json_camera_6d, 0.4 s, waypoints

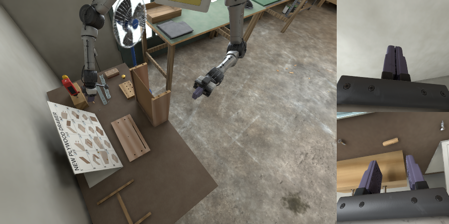R -532 -100 1044, -36 66 66, 55 72 -42, 46. L 131 -82 744, -65 62 -43, 75 58 -31, 0. Base. Camera 1700, 5 -53 -85
{"right": {"position": [-0.532, -0.100, 1.044], "rotation": [0.755, -0.210, 0.622, 0.548, 0.723, -0.421], "gripper": 0.046}, "left": {"position": [0.131, -0.082, 0.744], "rotation": [-0.049, 0.527, 0.849, 0.754, 0.576, -0.314], "gripper": 0.000}, "base": [0.000, 0.000, 0.000]}

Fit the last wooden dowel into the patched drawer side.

{"right": {"position": [-0.538, -0.074, 1.081], "rotation": [0.754, -0.210, 0.622, 0.548, 0.724, -0.420], "gripper": 0.046}, "left": {"position": [0.131, -0.082, 0.744], "rotation": [-0.049, 0.527, 0.849, 0.754, 0.576, -0.314], "gripper": 0.005}, "base": [0.000, 0.000, 0.000]}
